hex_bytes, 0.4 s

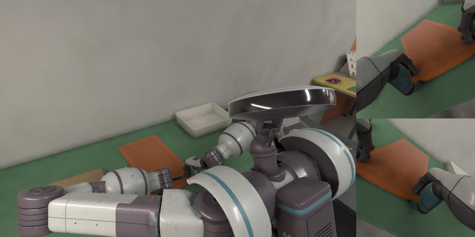R 97 942 911, -3 100 4, -54 -5 84, 26, tips 22 38 151, 30 83 154, 6 86 154. L -91 942 794, -1 100 2, 53 2 -85, 25, tips 22 -38 151, 30 -83 153, 6 -86 153. Base. Camera 962, 1 53 85, 100 -3 0

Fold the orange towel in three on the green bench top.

801837801800800800FFF8118C67BD7FB75B7D580178D7ED7FF7C3804800800800FFF81B7317BA8018A87D68018797EB800800800
